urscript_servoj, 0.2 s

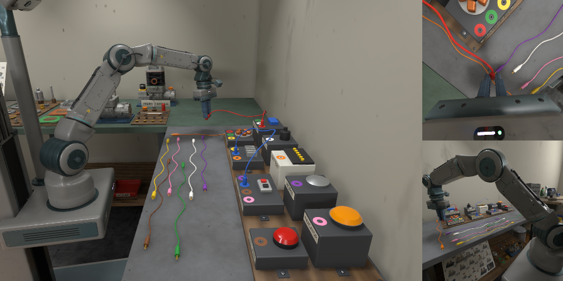R joints -50 39 -31 68 14 75 71, 585 309 110, 8 -7 -99, -75 -66 -1, 10. Torso joints 344. Camera 366 -942 495, 17 91 -37, 98 -19 0
servoj([-0.8667, 0.6752, -0.5336, 1.1887, 0.2363, 1.3156, 1.2311])
rq_move(231)
set_torso([0.344])

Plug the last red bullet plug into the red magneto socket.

servoj([-0.9863, 0.5939, -0.5897, 1.3559, 0.0435, 1.1411, 1.1296])
rq_move(255)
